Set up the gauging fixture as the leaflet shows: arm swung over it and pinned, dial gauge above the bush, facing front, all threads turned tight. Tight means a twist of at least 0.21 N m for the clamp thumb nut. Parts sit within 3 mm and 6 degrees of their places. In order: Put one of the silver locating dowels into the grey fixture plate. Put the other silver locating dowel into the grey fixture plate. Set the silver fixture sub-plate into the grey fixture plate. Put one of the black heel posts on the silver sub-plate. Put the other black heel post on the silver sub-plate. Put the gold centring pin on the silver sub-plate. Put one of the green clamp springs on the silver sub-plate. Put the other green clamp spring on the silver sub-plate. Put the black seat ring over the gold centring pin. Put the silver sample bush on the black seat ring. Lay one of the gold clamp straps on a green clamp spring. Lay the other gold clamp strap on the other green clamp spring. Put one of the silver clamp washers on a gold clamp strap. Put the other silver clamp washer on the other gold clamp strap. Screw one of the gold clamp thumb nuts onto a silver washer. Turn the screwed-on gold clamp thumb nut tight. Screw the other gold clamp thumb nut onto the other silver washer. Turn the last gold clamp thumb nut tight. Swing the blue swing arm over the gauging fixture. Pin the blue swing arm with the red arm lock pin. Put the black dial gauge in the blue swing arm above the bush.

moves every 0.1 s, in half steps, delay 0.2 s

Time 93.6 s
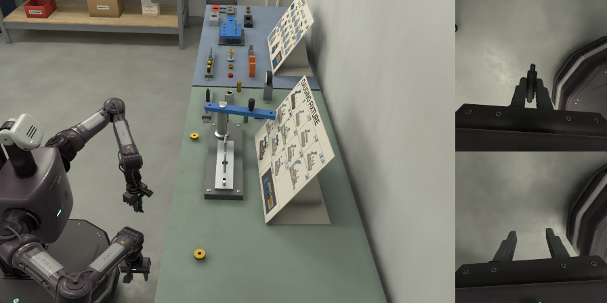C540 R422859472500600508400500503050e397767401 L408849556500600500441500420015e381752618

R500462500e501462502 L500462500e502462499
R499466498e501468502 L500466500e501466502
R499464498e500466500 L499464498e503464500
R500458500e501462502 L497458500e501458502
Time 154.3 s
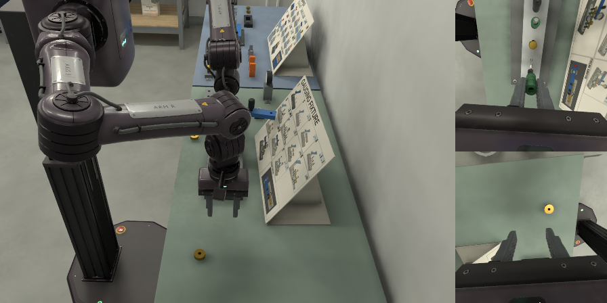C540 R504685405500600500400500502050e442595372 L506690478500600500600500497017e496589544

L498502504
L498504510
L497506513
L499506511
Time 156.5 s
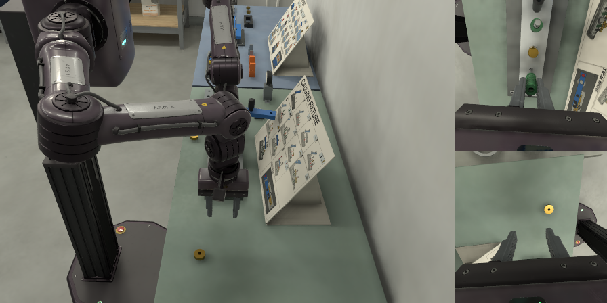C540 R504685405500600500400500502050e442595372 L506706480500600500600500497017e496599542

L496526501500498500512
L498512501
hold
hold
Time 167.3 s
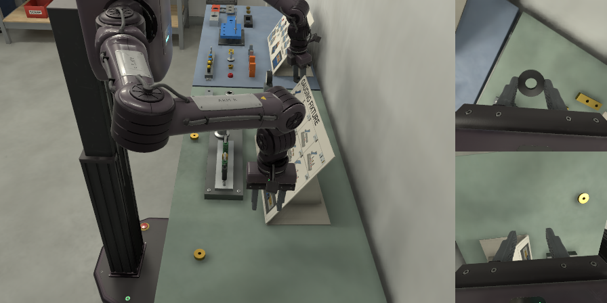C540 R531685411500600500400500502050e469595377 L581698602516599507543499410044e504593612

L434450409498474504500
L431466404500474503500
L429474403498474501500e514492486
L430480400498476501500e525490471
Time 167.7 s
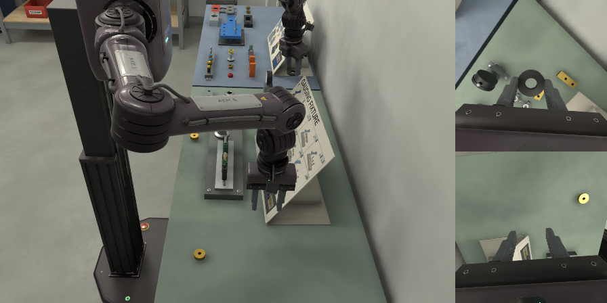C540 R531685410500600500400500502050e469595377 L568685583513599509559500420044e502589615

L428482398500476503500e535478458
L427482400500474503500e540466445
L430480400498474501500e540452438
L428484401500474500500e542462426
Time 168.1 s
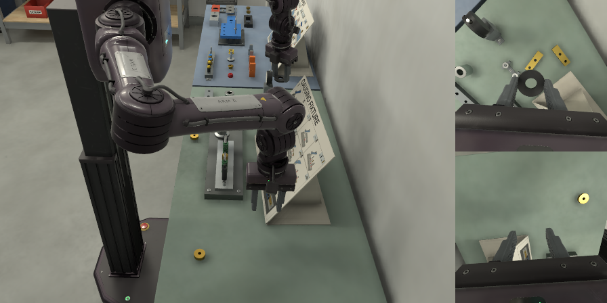C540 R531685410500600500400500502050e469595377 L553680561510599511574500432044e508583608

L429482403501474502500e540462420
L428482401500474503500e535454408
L429482403500474500500e530462405
L431482404500474500500e522466398
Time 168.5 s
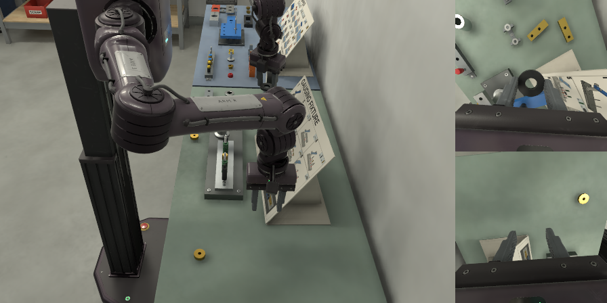C540 R531685410500600500400500502050e469595377 L538677539507599513585500448044e516574590

L429484403500474500500e514466392
L429494403500474500500e510482387
L431508404500474500500e510508393
L433532410500476500500e509536396
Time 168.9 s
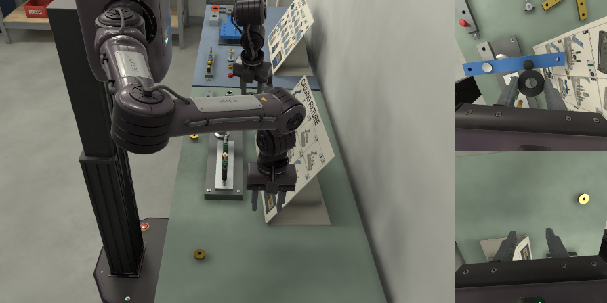C540 R531686410500600500400500502050e469595377 L523673517505599515594500466044e520567567

L441554419500476500500e507556403
L452578436500476500500e502570412
L464594454502480499500
L477594472499484498500e498584454
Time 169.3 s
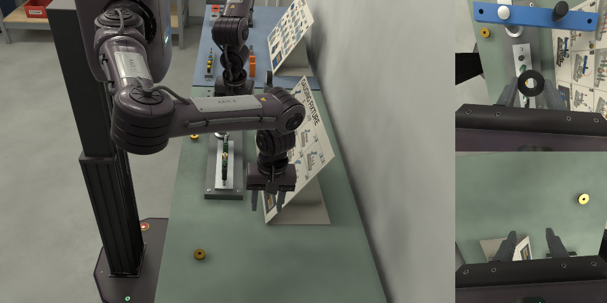C540 R531685410500600500400500502050e470595377 L510683497502599517599501484044e521578545

L487582487499486498500e499570474
L494560499
L497538503500496500500
L497518503
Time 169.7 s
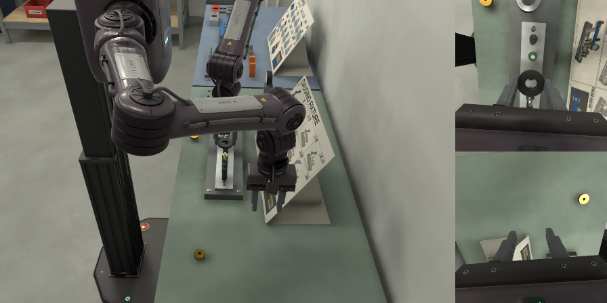C540 R531685410500600500400500502050e470595377 L506702491500598518600500496044e521593537

hold
L498498501
hold
hold
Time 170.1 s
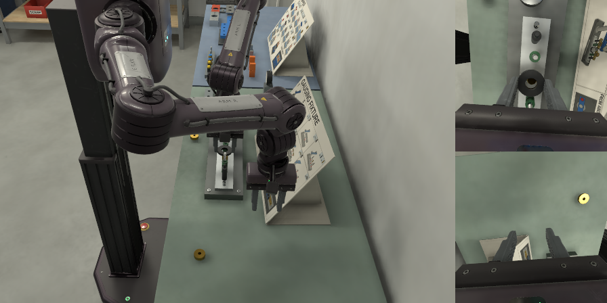C540 R531686410500600500400500502050e470595377 L506706491500598518600500497044e521595537

hold
L499498506
hold
L500498503
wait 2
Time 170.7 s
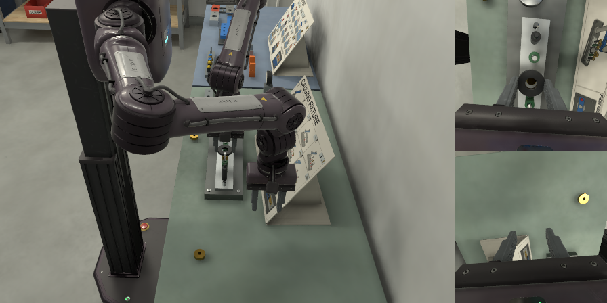C540 R531685410500600500400500502050e470595377 L506706491500598518600501497044e521595537

hold
L500502503
L500506503
L498508501499500498500
L497510500
L497510503e500520500
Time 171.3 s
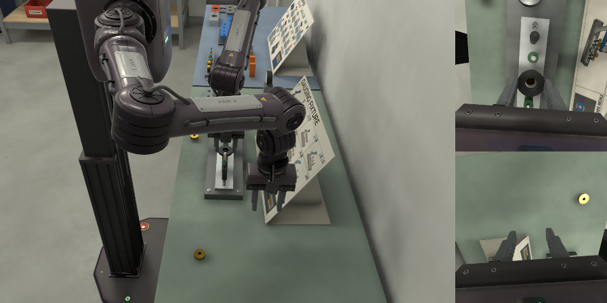C540 R531685410500600500400500502050e470595377 L507707491500598518600500497044e521595537

L497510503e500518503
L498508501e499518498
L498508501e498520501
L498508504
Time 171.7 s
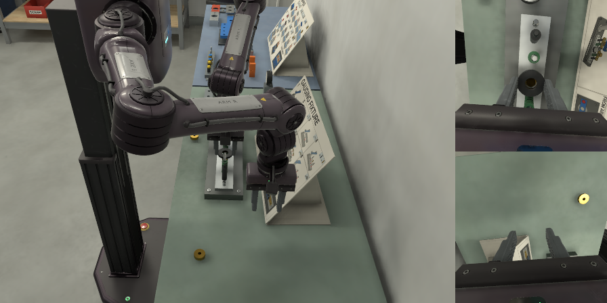C540 R531685410500600500400500502050e470595377 L506710491501598518600500497044e521599537

hold
hold
L498498501
hold
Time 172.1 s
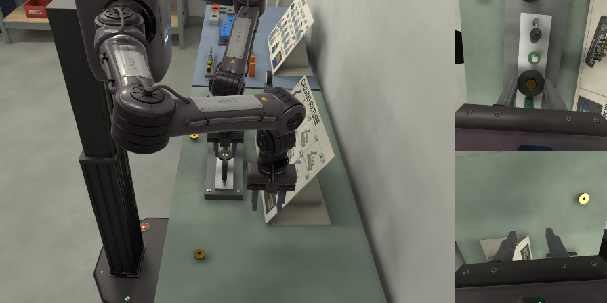C540 R531686410500600500400500502050e470595377 L506711491501598517600500497044e521601538

hold
L498514501e497524500
L498528501e497538505
L497532503e494536499
L498528501500500500514
hold
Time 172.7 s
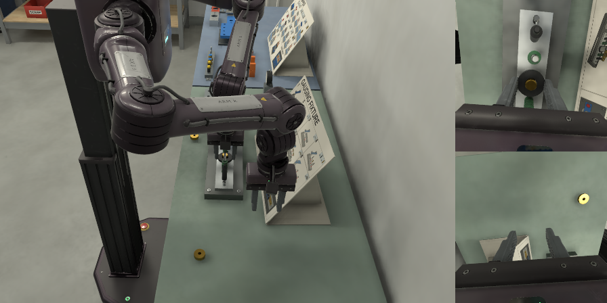C540 R531686410500600500400500502050e470595377 L506715491500598518600500497044e520607538

L497502503
hold
hold
hold
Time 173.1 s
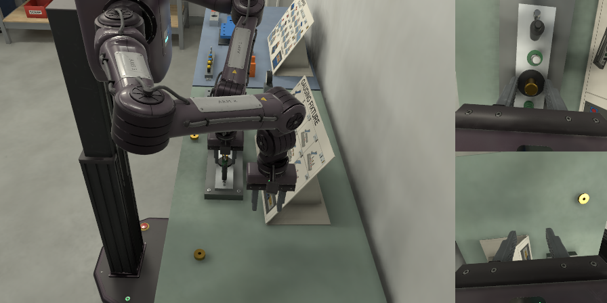C540 R531685410500600500400500502050e470595377 L506718491500598518600500497055e519608538

L498496501
L498482501
L498462501
L498440504
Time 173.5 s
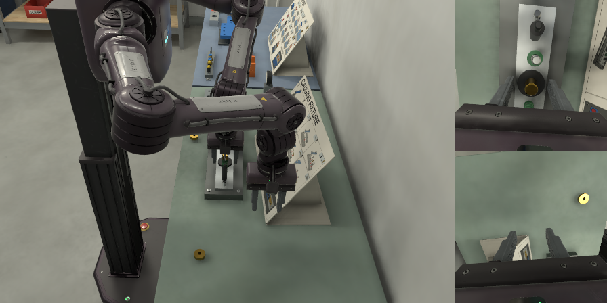C540 R531686410500600500400500502050e470595377 L506717491500598518600500497058e520607538

L497424505
L499416514e510434512
Re506500501 L500416531e508404516
L502426561e507406543
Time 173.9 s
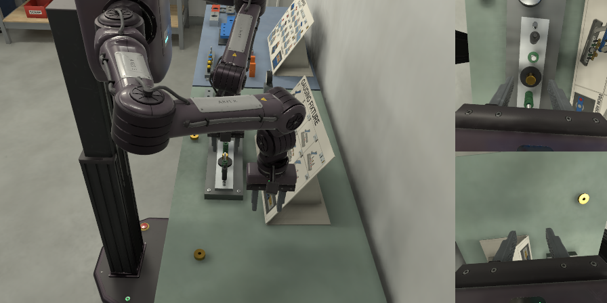C540 R531685410500600500400500502050e470595377 L507701492501598517600500497058e522597542

L503442591e508434579
L503460610e505458597
L505472615e499468605
L505482615e491474604
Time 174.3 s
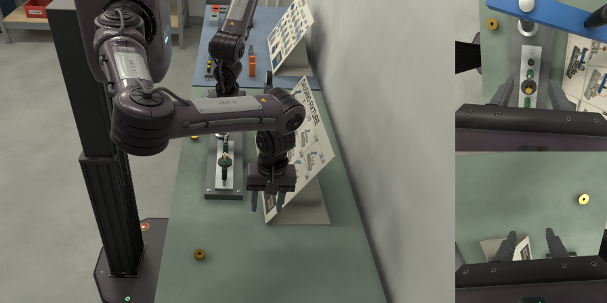C540 R531686410500600500400500502050e470595377 L507688510501599517600500497058e524581558

L504488614e482478609
L504492614
L502494615e461496616
L504494617
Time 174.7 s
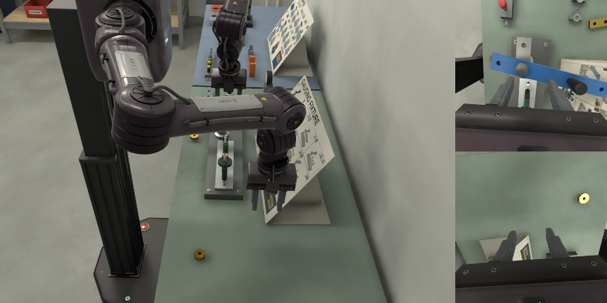C540 R531686410500600500400500502050e469596377 L509685535500599517600500497058e519576583

L505494618
L505492618
L504494617
L504502614e394530601
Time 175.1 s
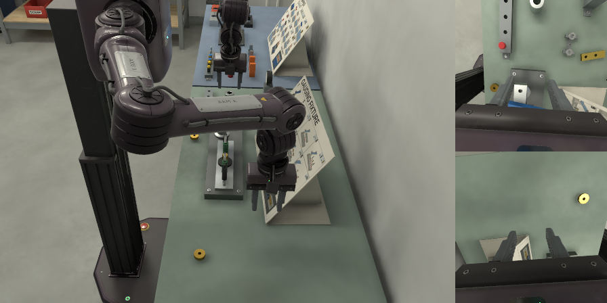C540 R531685410500600500400500502050e469596377 L510684561500599517600500497058e504575610

L503512612e385554593
L503526610e387572574
L503544604e399566551
L503566588e432550528
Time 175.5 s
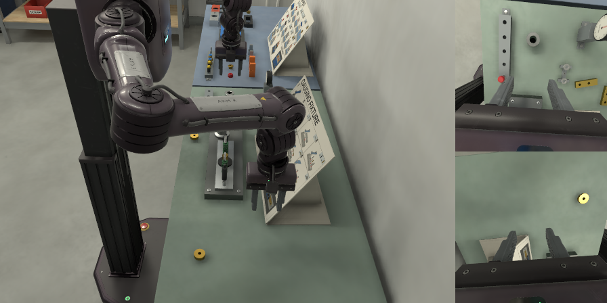C540 R531685410500600500400500502050e469595377 L511687585500599517600500497058e478586630

L504578567e465536511
L502580543e494528499
L501572523e512524495
L499554508e515522493
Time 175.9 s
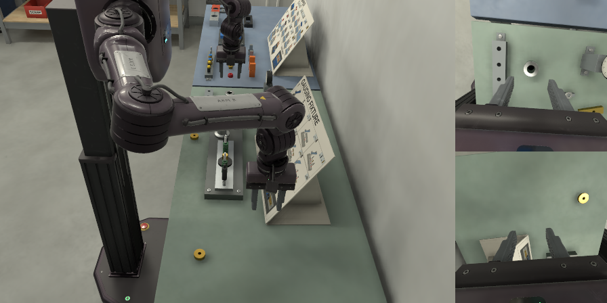C540 R531685411500600500400500502050e469596377 L511703601500598517600501497058e468595634

L498536501e513514497
L499518498e513504497
hold
hold
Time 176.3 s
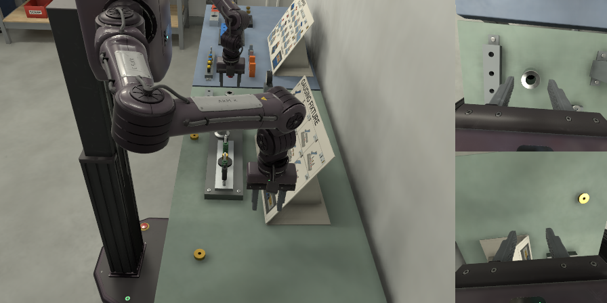C540 R531685411500600500400500502050e469596377 L511712602500598518600500497058e470598633

hold
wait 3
L497498497
hold
hold
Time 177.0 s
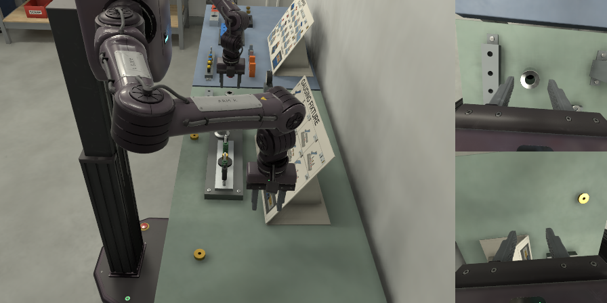C540 R531685411500600500400500502050e469596377 L511712601500598517600500497058e471598633

hold
L497512500
L496528501
L497538500
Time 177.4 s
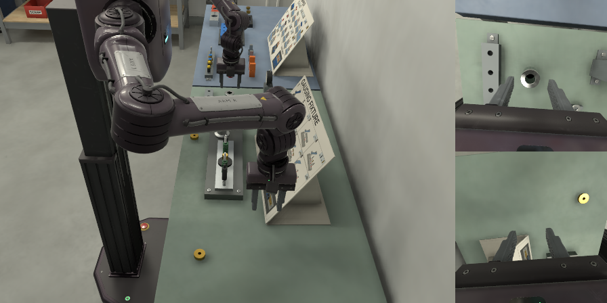C540 R531685411500600500400500502050e469596377 L511713601500598518600500497058e471598633

L497542500
L497538500
L498528501499500498460
L498516501499498498460
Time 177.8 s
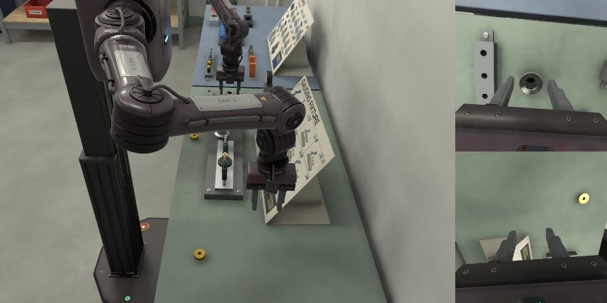C540 R531685411500600500400500502050e469596377 L511722601500598518600500497058e476601631

L497506500500500500460
L497502500500500500460
L497500500502500499460
hold
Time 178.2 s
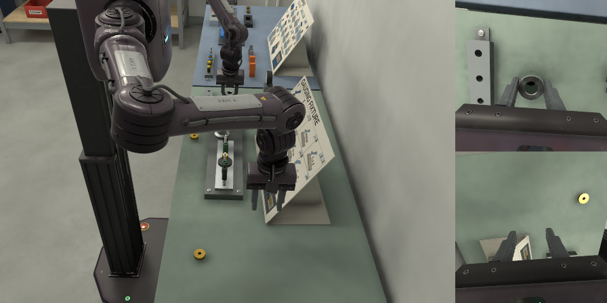C540 R531685411500600500400500502050e469596377 L511724601500599517600500498039e477602630

L498500501500500500500
hold
hold
hold
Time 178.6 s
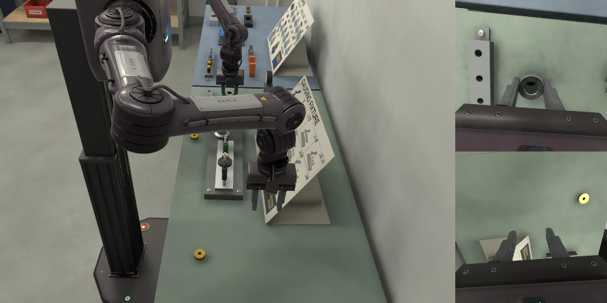C540 R531685411500600500400500502050e469596377 L511724601500598517600500498038e477602630

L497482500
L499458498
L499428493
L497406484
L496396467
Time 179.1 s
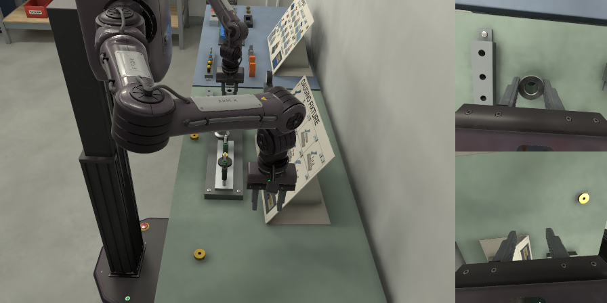C540 R531685411500600500400500502050e469596377 L511718601501598518600500498038e472600632

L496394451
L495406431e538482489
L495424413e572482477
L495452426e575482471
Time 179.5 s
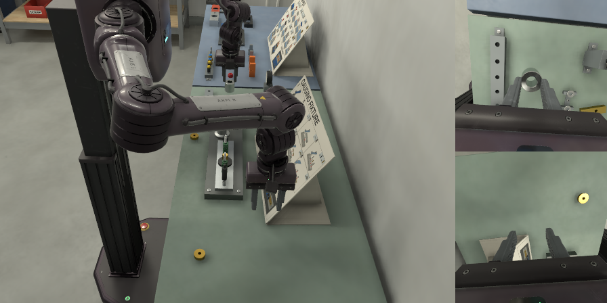C540 R531685411500600500400500502050e469596377 L511696593501598517600499498014e471595633

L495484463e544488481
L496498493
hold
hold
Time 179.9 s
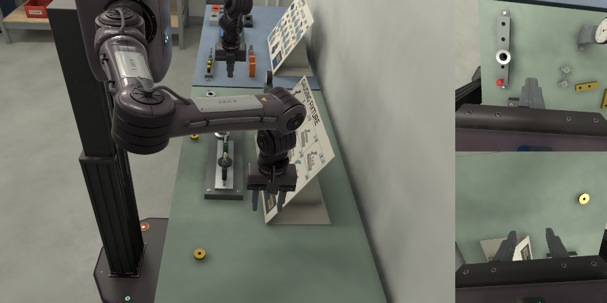C540 R531686410500600500400500502050e469595377 L510688580501598518600500498000e481593629

R498498488 L482508510500492500540
R501500473 L466520515500484500540
R500500472 L445538525499478498540
R498500478502500499500 L432552534499474498540
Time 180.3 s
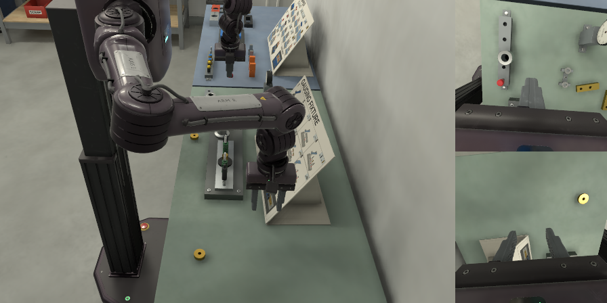C540 R531685409500600500400500502050e468595377 L508689582500598518600500502000e478594631

R498498488 L433560535500472500540
L446560529500474500540
L469550518500478500532
L485536507500482500500
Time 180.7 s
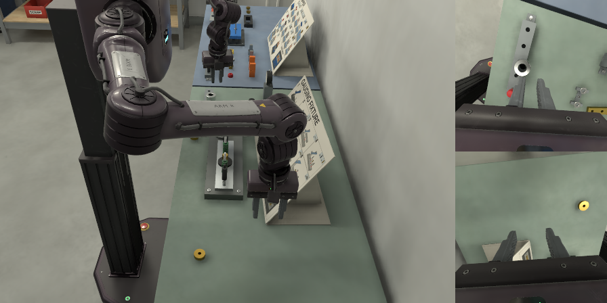C540 R531685404500600500400500503050e467595376 L494701588497598517598500521034e467597634

L496518501
L499504498
hold
hold
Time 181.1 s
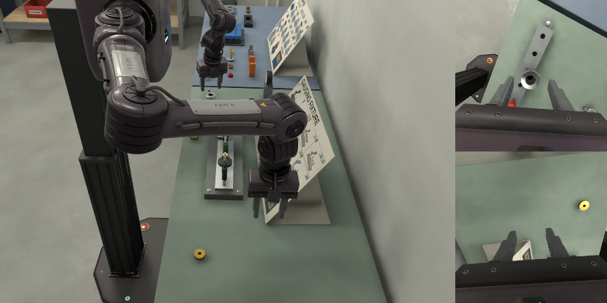C540 R532686405500600500400500502050e467595376 L492707590495598517595500531059e467598634

hold
hold
hold
R500500500
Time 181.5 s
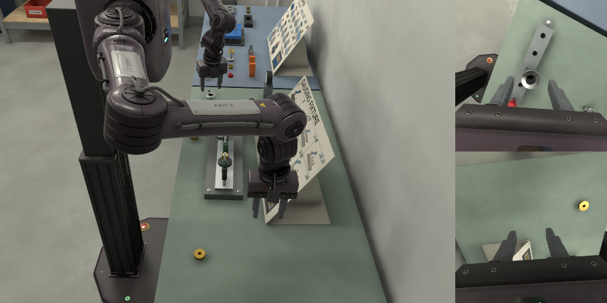C540 R531686405500600500400500502050e467595376 L492707590495598517595500531059e467598634

hold
hold
hold
L497512500
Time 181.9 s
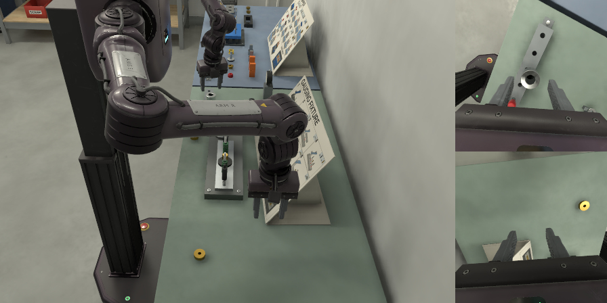C540 R532686405500600500400500502050e467595376 L492707590495598517595500531059e467598634

L497526500
L497538500
L497544500
L497538500e515520493
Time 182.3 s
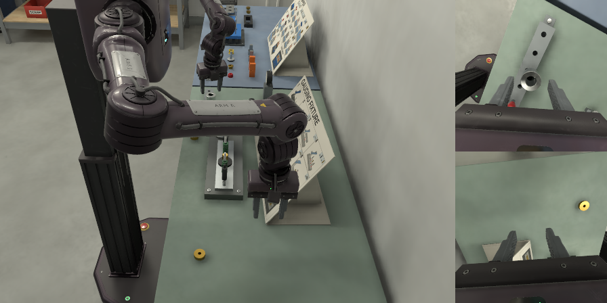C540 R532686404500600500400500502050e467595376 L492713590495598517595500531059e470600633

L498528501499498498460
L496516501499498498460
L498506501500500500460
L500502500500500500460
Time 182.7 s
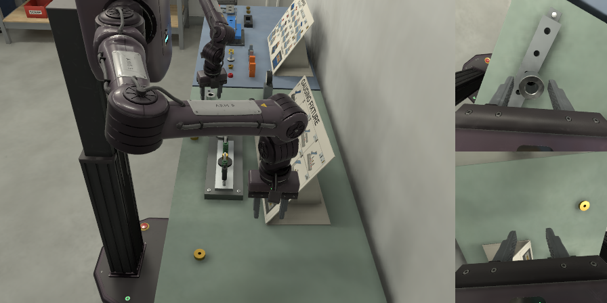C540 R532686405500600500400500502050e467595376 L492719590495598517595500532052e472603632

L499500498500500500463
hold
hold
hold
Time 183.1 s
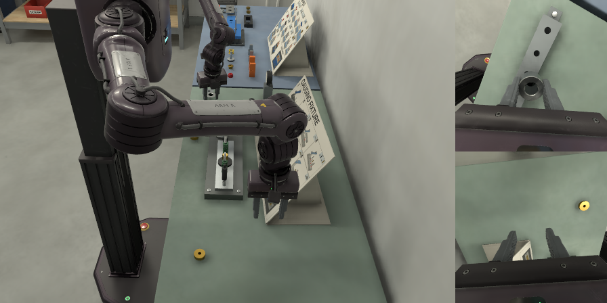C540 R532686405500600500400500502050e467595376 L492719590495598517595500532037e473603632

hold
L497480500
L500458497
L507428486
L513408471500502500500
